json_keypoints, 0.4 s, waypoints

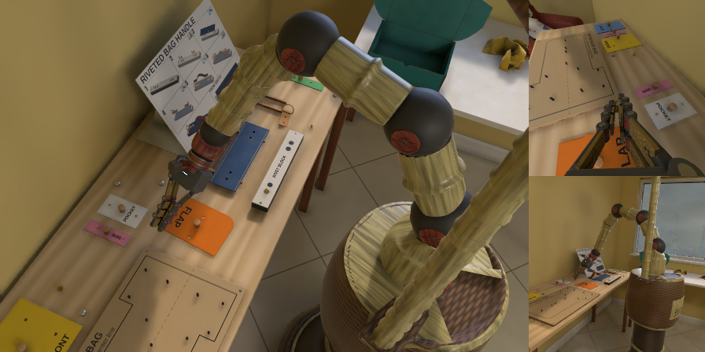R 551 323 83, -6 73 -68, 100 9 1, 4. Base. Camera -32 624 1172, 38 -45 -81, -69 -72 7
{"arm": {"points": [558.4, 235.7, 164.5, 538.7, 322.4, 82.9, 563.0, 324.6, 83.0]}, "base": [0.0, 0.0, 0.000]}

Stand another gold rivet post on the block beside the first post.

{"arm": {"points": [465.9, 90.8, 167.7, 489.9, 175.7, 85.7, 508.4, 168.1, 85.7]}, "base": [0.1, 0.1, 0.000]}
